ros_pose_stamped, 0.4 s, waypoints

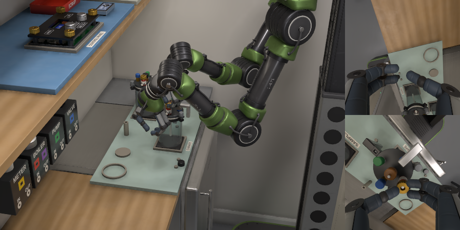R 486 133 208, 0 0 -100, -78 63 0, 12, tips 0 -14 127, 12 16 131, -12 15 131. L 486 399 247, 1 0 -100, 95 -33 1, 13, tips 0 16 129, 12 -15 131, -12 -15 130. Base. Camera 124 1795 1117, 18 -85 -49, -98 -21 0
right_pose: {position: {x: 0.4863, y: 0.1331, z: 0.2076}, orientation: {x: 0.432, y: -0.902, z: 0.001, w: 0.000}}
right_gripper: {position: 0.0124}
right_thumb: {thumb_x: 0.0000, thumb_y: -0.0141, thumb_z: 0.1274}
right_index: {index_x: 0.0115, index_y: 0.0158, index_z: 0.1307}
right_middle: {middle_x: -0.0115, middle_y: 0.0150, middle_z: 0.1306}
left_pose: {position: {x: 0.4864, y: 0.3995, z: 0.2465}, orientation: {x: 0.814, y: 0.580, z: 0.001, w: 0.003}}
left_gripper: {position: 0.0134}
left_thumb: {thumb_x: 0.0000, thumb_y: 0.0157, thumb_z: 0.1293}
left_index: {index_x: 0.0115, index_y: -0.0149, index_z: 0.1305}
left_middle: {middle_x: -0.0115, middle_y: -0.0146, middle_z: 0.1305}
base: {forward: 0.0000, left: 0.0000, turn_left: 0.000}

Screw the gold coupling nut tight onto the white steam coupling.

right_pose: {position: {x: 0.4862, y: 0.1340, z: 0.2110}, orientation: {x: 0.637, y: -0.771, z: 0.002, w: 0.002}}
right_gripper: {position: 0.0183}
right_thumb: {thumb_x: 0.0000, thumb_y: -0.0167, thumb_z: 0.1276}
right_index: {index_x: 0.0115, index_y: 0.0182, index_z: 0.1308}
right_middle: {middle_x: -0.0115, middle_y: 0.0174, middle_z: 0.1308}
left_pose: {position: {x: 0.4867, y: 0.3996, z: 0.2464}, orientation: {x: 0.816, y: 0.578, z: 0.001, w: 0.003}}
left_gripper: {position: 0.0136}
left_thumb: {thumb_x: 0.0000, thumb_y: 0.0145, thumb_z: 0.1284}
left_index: {index_x: 0.0115, index_y: -0.0137, index_z: 0.1304}
left_middle: {middle_x: -0.0115, middle_y: -0.0142, middle_z: 0.1304}
base: {forward: -0.0001, left: 0.0002, turn_left: 0.000}
